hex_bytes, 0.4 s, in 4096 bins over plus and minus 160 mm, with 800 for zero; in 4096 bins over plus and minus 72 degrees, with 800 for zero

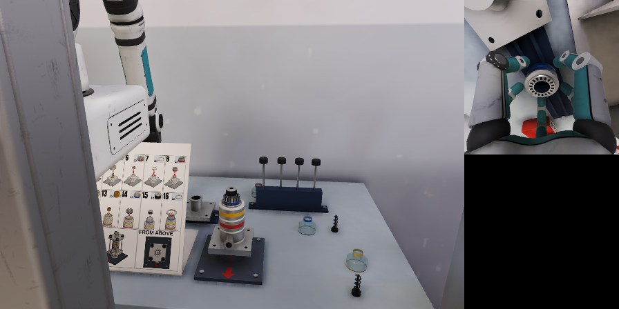R -233 483 928, 0 100 0, -99 0 -10, 74, tips 0 -45 146, 43 -14 146, 27 36 146, -27 36 146, -43 -14 147. Base. Camera 520, 0 34 94, 100 1 0

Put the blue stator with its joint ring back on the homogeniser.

7F87FE844800800800883800800800800800800800800800800800800800800800800800800
